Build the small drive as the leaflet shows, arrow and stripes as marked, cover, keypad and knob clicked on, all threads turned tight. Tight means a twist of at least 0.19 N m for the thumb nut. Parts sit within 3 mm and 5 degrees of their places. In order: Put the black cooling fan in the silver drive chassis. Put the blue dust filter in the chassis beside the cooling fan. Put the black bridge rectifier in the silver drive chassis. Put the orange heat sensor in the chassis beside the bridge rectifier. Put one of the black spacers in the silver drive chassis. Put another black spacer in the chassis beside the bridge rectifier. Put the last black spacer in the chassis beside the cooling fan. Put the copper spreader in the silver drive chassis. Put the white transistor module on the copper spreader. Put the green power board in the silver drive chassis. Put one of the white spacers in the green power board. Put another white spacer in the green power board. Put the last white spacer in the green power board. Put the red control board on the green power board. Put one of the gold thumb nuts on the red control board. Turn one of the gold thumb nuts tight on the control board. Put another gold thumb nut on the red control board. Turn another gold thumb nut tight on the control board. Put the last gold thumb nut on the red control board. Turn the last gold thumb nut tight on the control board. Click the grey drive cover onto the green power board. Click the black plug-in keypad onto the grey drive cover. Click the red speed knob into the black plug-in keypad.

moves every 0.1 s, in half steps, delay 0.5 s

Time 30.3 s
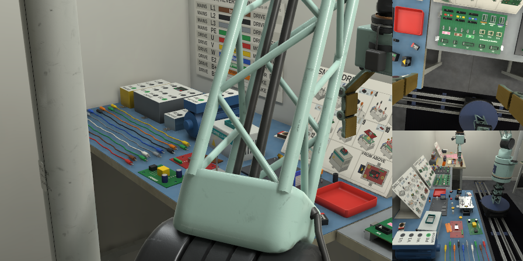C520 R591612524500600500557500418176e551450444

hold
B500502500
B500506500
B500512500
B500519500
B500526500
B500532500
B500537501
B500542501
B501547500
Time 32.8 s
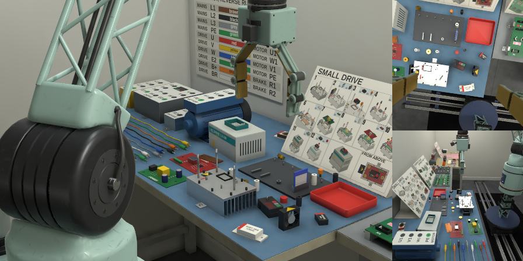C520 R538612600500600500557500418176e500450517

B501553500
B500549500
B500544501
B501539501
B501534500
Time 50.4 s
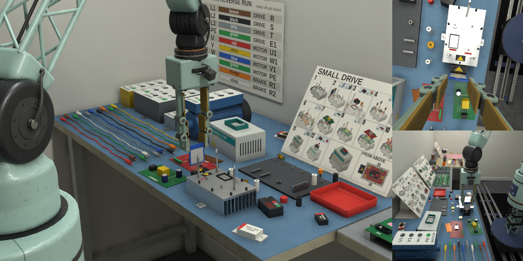C520 R495651643500600499418500443049e468465591

R500522503499500498500
R500542503497500497500
R500538503497500497500
R499518498
R499508498
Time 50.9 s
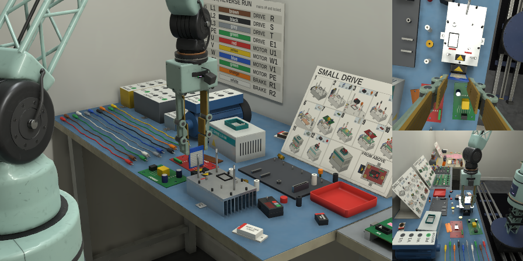C520 R495652643500600500418500443049e468465591

R500510500
R500510500
R500510500
hold
hold
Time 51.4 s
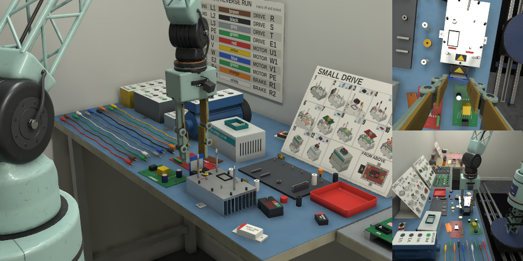C520 R494659643501600498418500443049e469470596

hold
hold
R500516500
R500530500
R501528502
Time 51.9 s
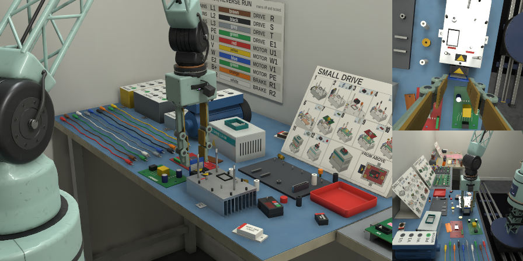C520 R494662643501600498418500443049e470472597

R500514500
hold
hold
hold
hold
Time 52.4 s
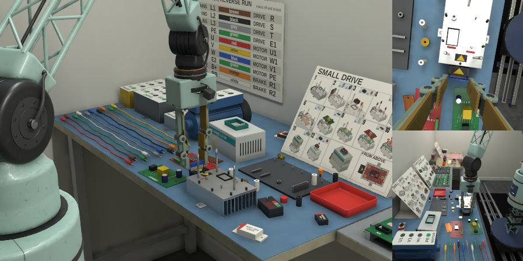C520 R494665643501600498418500443049e471474599

R500502500500500500510
R500502500500500500507
hold
hold
R502478499
R503438497
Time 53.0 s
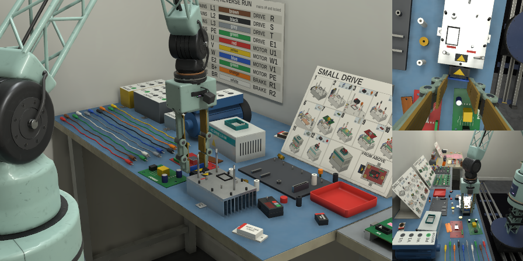C520 R494666643502600498418500443049e471475600

R514408489500502500500
R529402476498506501500
R552414460498510501484
R574428445498512501500
R589450432498514501500
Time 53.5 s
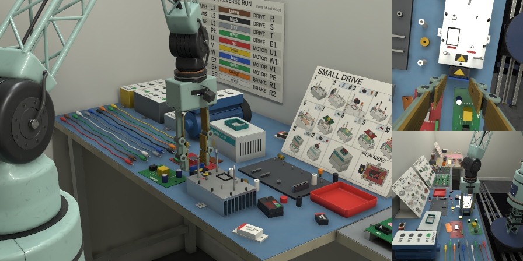C520 R495661643502600499418501443056e470471597

R598476427498516501500
R602490422500518500500
R603496421499518498500
R602498419499518498500
R602502422499518498500
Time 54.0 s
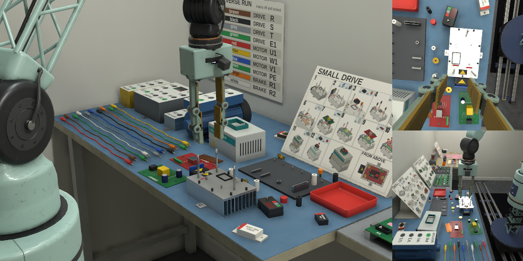C520 R508640633501600499414501450046e471458581

R602518422497518497500
R602540422497516497500
R602568422497516497500
R603586421497518497500
R593596427497516497500
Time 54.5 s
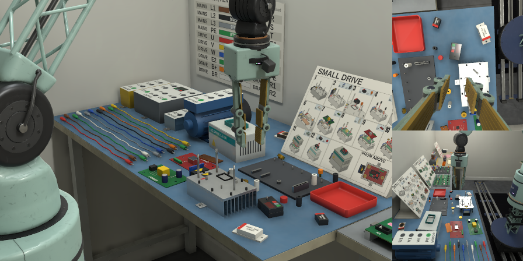C520 R535637613499600501407500464040e487455566

R580600437499514496500
R559586452499510496500
R539566468499506496500
R520538484498504494500
R506518492
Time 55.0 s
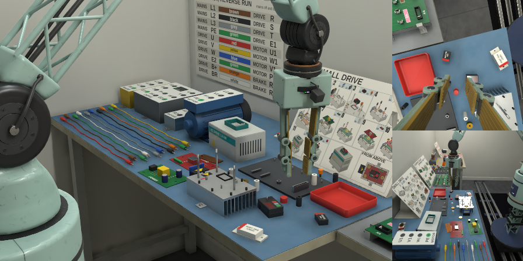C520 R562653593498600500402498480040e510466557

hold
hold
hold
R500514500
R499526498
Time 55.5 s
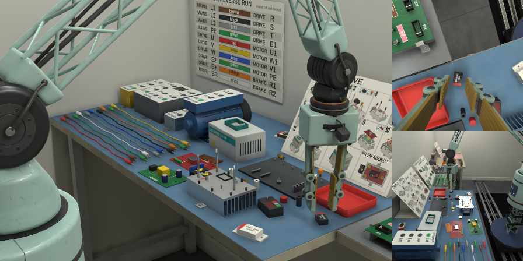C520 R574670584499600500401499487040e527481555

R500528497500502500500
R499520498
R500512500
R500508500
hold
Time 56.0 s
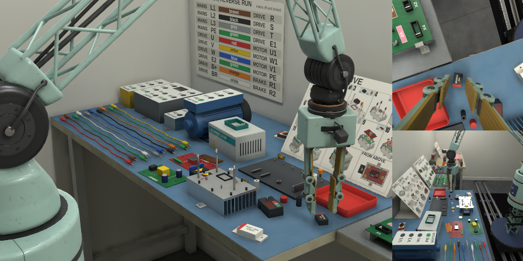C520 R574672583500600500401500487040e527482555

hold
hold
R500500500500500500477
hold
hold
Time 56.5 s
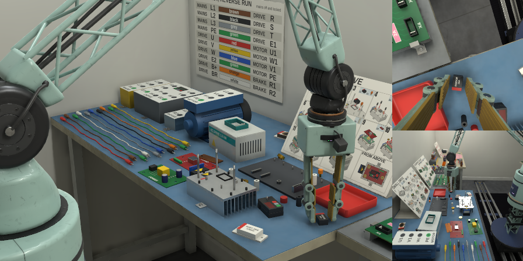C520 R574676583500600500401500488040e530485557

hold
hold
hold
R500500500500500500492
hold
hold
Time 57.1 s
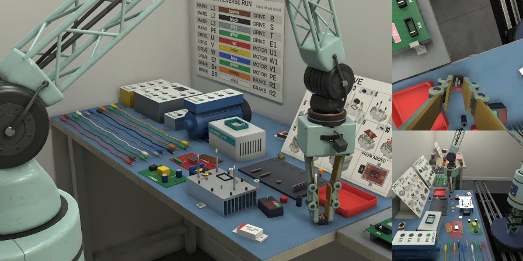C520 R574676583500600500401500488023e530486557

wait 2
R489460509500496500500
R476418517500494500500
R453396534500490500500
R432406550498484501500
R411420565497478503500
R393432575500476503500
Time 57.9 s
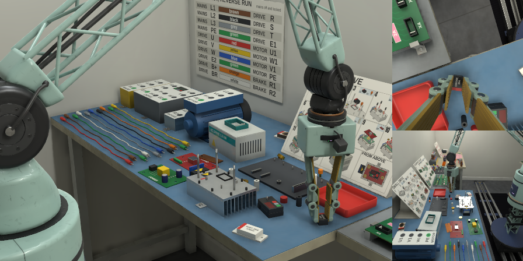C520 R574676583500600500401500487023e530486557

R388464581501474504500
R387490582499474506500
R388506584501474504500
R388512578501474504500
R402534570503476503500
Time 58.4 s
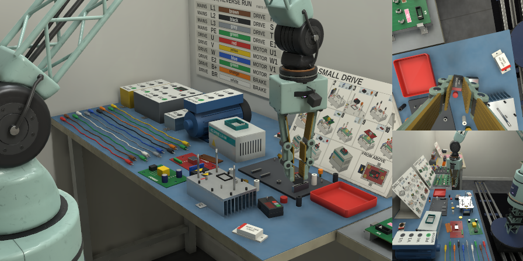C520 R556651596502600500404502473023e510466558

R420558557501482504500
R445562540502488506500
R465548523504492505500
R484528508
hold
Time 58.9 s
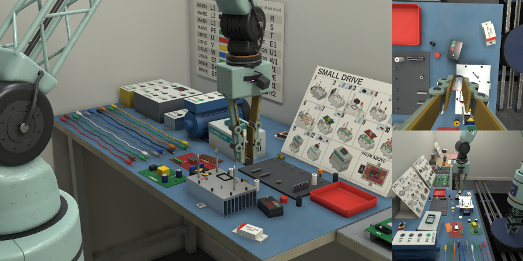C520 R526649617502600499413501451023e489461572

hold
R500500500
hold
R500502500
R500506500
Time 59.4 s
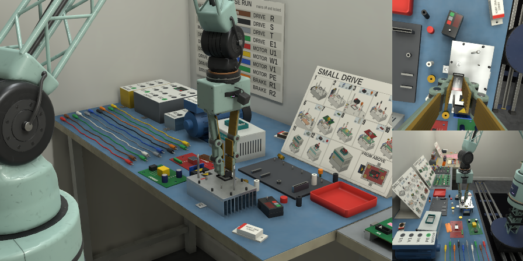C520 R516661624500600500417500444023e486469585

R500508500
R500508500
R500506500
R500506500
R500504500
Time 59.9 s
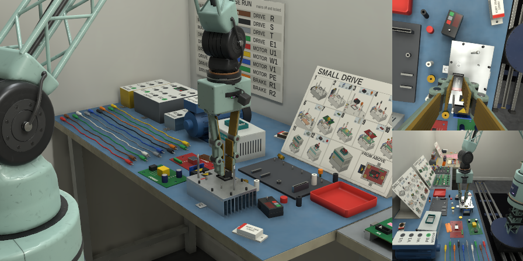C520 R516662624500600500417500444023e487470585

hold
hold
R500502500500498500510
R500502500500500500507
hold
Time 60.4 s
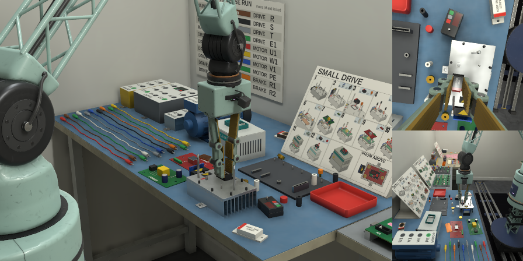C520 R516663624500600500417500444023e487471586

R500502500
R503490500
R505466503
R518458506500506500500
R536474512500512500500
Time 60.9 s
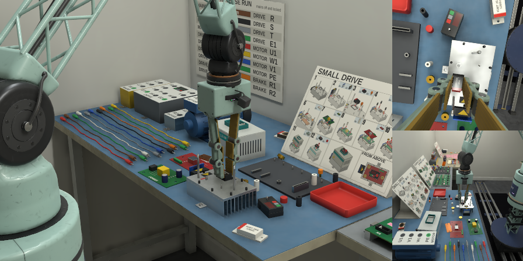C520 R515663624500600500417500444030e487471586

R563492523500520500500
R589496533500528500500
R610492539500534500500
R618494543500538500500
R622498545500538497500
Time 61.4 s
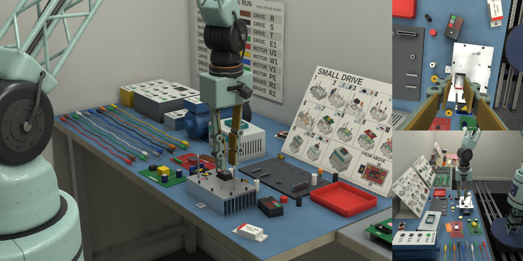C520 R518657625500600500416500446030e486467583

R625502545502538496500
R625504545502540496500
R622508545502540496500
R614524541502536493500
R597548537502530493500
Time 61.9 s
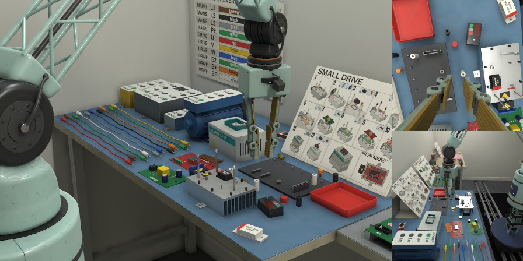C520 R545655636498600499404498473030e498475583

R574558527503522495500
R548556518503516495500
R523538509
R508516504
R501502502503500495500
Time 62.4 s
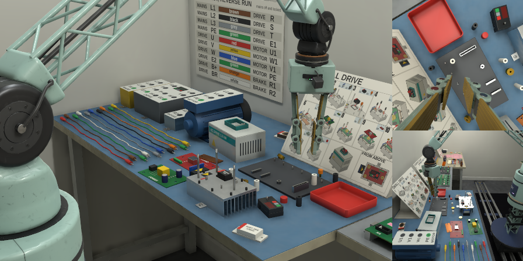C520 R577658647498600498400498509030e514494586

hold
hold
hold
R500512500
R500526500
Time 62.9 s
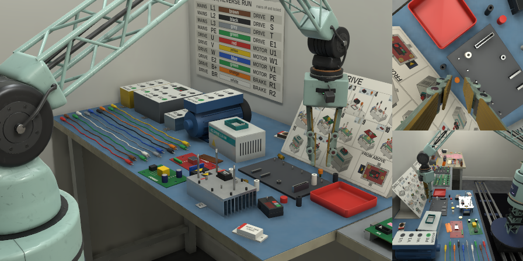C520 R586668651499600500402499519030e521507589

R501532502
R500528500
R500520500
R500510500
hold
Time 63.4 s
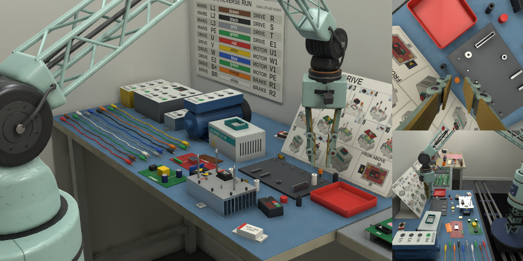C520 R586671651500600500402500519030e522509589

R500500500500500500478
hold
hold
hold
hold
hold
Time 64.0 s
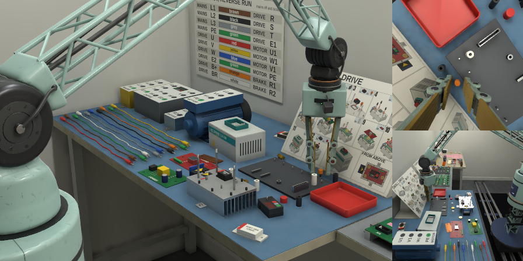C520 R586675651500600500402500519030e523512590

R500500500500500500495
R500500500500500500504
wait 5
R491460495500498500500
R477418488500494500500
R457398476500486500500
R439418467498480501500
R418450456495476504500
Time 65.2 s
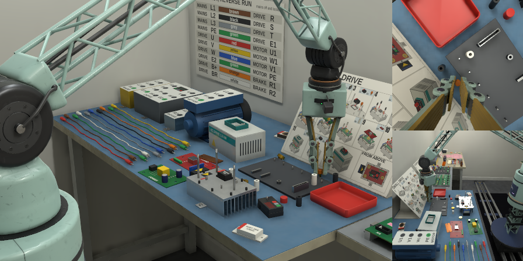C520 R586675651500600500402500519012e523512590

R403476450495472504500
R397498447495468504500
R398498444495468504500
R398500444498468504500
R396504445497468505500
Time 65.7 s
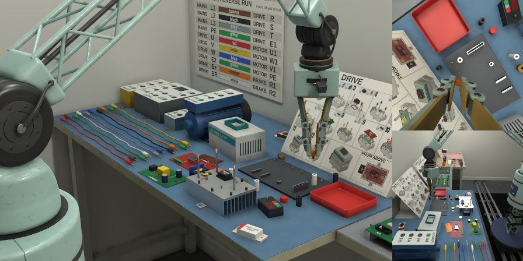C520 R578658646502600502400501509012e514492584

R398506444497468505500
R400508447495470504500
R412510453495472504500
R429510460497478505500
R450518471497484505500
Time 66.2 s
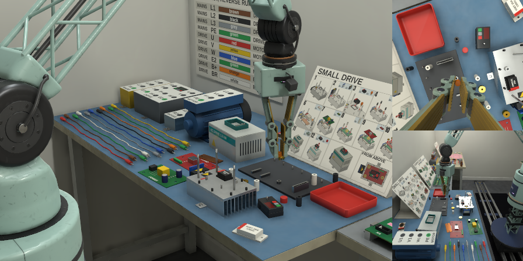C520 R551654632502600502402502480012e501475579

R469522484498490504500
R488516495
R497506497
hold
R500502500
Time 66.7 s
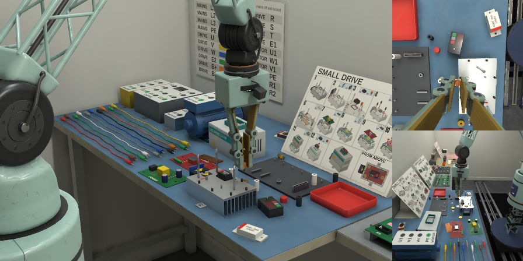C520 R526656618502600501411502455012e491466577

hold
R500504500
R500506500
R500510500
R500510500
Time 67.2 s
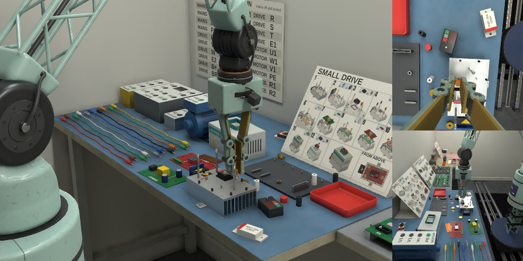C520 R522659616500600500413500451012e491467578

R500512500
R500514500
hold
hold
hold
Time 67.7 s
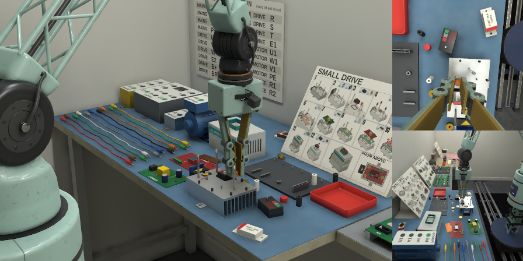C520 R522661616500600500413500451013e492468579

hold
R500502500500500500510
R500502500500500500507
hold
hold
R500478500
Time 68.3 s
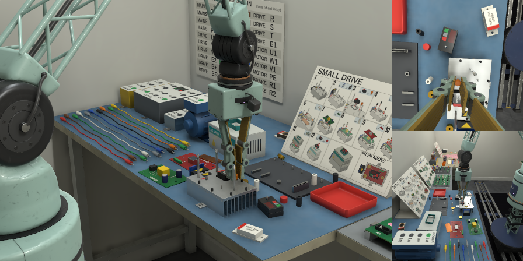C520 R522662616500600500413500451013e492469580

R500444500
R506436498
R519464495
R544492490
R570498481498502501500
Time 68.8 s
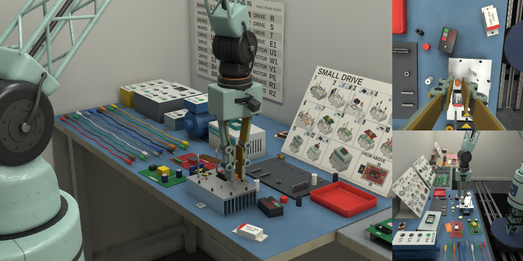C520 R522662616500600500413500451020e493470581

R596498476500504500511
R618502471500504500500
R621526468499504498500
R608564471
R582580480499502496500
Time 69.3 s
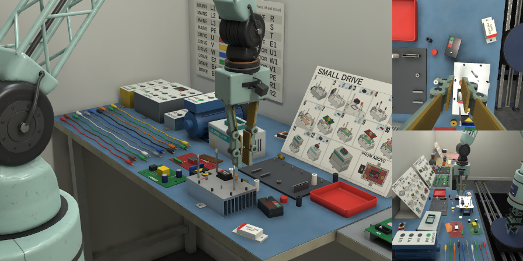C520 R529652615500600500413500451020e491463574

R552564488501502494500
R528536493
R509516498
R500504500
hold
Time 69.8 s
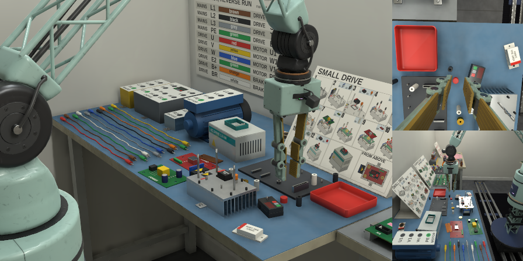C520 R560663607497600499411497454031e514478568

hold
R498514501
R500526503
R500532503
R498524501
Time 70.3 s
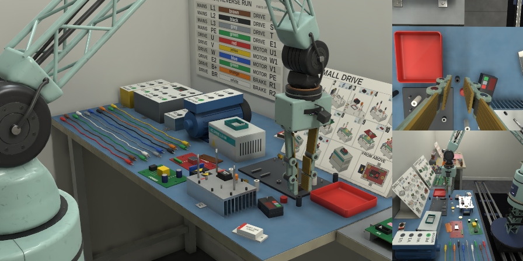C520 R564668606500600500411500455031e517481569

R500514500
R500508500
hold
hold
R500500500500500500478
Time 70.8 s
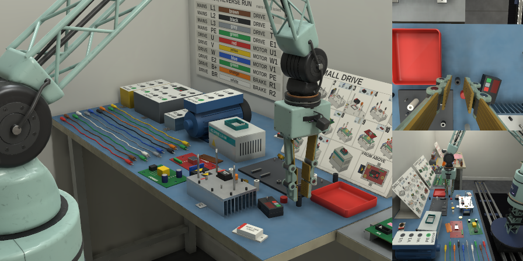C520 R563673606500600500411500455031e519485571

hold
hold
hold
hold
hold
R500500500500500500494
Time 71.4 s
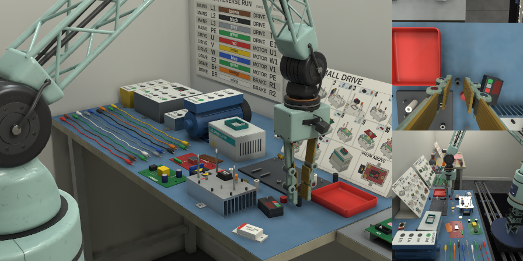C520 R564674606500600500411500455031e520486571

hold
hold
R486460499
R469418500
R439396498
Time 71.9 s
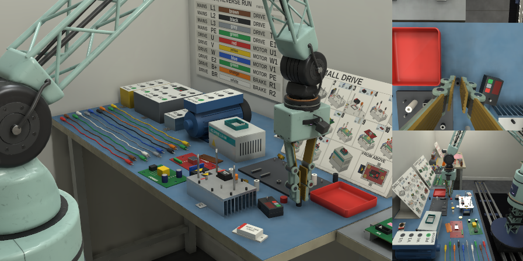C520 R564674606500600500411500455013e520486571

R415406500
R387406497
R371408497
R379432498
R399464497
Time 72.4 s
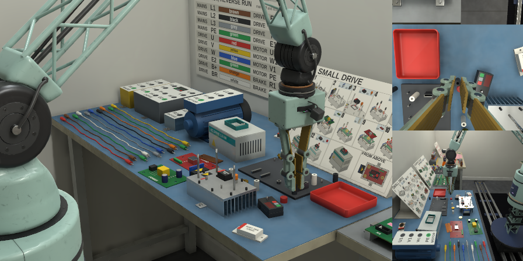C520 R559663606501600501411502455013e515479569

R433496498
R460516499
R482518500
hold
hold
